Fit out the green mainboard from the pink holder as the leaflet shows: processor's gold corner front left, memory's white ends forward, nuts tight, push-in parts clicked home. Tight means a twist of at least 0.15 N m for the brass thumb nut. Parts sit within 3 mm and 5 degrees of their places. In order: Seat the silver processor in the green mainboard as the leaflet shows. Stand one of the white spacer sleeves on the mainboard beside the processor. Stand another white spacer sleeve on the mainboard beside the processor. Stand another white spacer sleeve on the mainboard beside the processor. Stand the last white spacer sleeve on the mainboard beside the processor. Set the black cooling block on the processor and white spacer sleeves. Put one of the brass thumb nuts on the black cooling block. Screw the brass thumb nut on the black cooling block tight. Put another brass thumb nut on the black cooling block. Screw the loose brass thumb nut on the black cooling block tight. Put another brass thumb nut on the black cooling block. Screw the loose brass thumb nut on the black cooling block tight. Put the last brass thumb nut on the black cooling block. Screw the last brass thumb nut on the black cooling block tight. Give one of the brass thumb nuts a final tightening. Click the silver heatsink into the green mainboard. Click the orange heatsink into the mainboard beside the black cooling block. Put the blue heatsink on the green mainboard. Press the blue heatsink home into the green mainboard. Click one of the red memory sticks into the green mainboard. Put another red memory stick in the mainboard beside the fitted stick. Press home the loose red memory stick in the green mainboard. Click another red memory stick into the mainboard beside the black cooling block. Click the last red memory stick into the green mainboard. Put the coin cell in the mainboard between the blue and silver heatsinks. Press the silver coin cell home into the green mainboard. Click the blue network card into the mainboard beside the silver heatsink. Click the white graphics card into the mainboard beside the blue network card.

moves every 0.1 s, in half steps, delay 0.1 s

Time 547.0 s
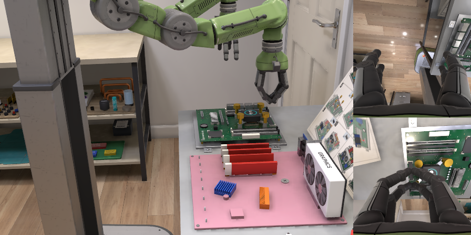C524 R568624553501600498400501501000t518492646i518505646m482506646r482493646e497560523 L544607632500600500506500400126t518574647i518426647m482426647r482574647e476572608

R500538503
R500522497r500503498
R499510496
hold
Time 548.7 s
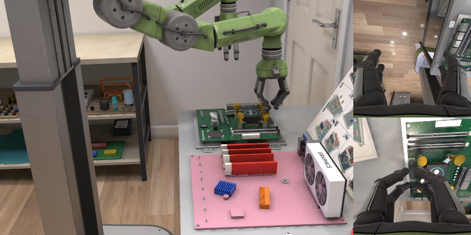C524 R569628554503600500400503502018t518481648i518515648m482516648r482484647e497561523 L544607632500600500506500400126t518574647i518426647m482426647r482574647e476572608

R474482413500532500500t500476498r500473498
R472494404501538501500t500489498i500513497
R473502405501540501500t500497499m500504499r500496499
R476504411500540500500i500500499r500499500
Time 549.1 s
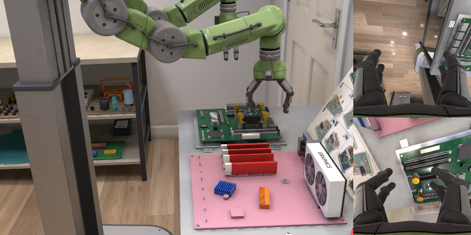C524 R564625537503600500403503525082t518451647i518549647m482549647r482451647e489566515 L544607632500600500506500400126t518574647i518426647m482426647r482574647e476572608

R477506418499540501500t500501500m500499500
R475504422500540503500r500501500
R475504425500540500500
R476504427500540500500i500499500m500499500r500502500
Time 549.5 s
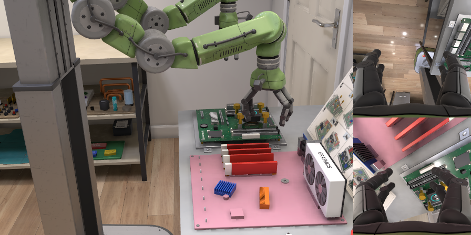C524 R559626520502600500414502551082t518451646i518549646m482549647r482451647e482571507 L544607632500600500506500400126t518574647i518426647m482426647r482574647e476572608

R478504428500540500500r500501500
R480502431500540500500
R479504433500540500500
R479504433501540501500
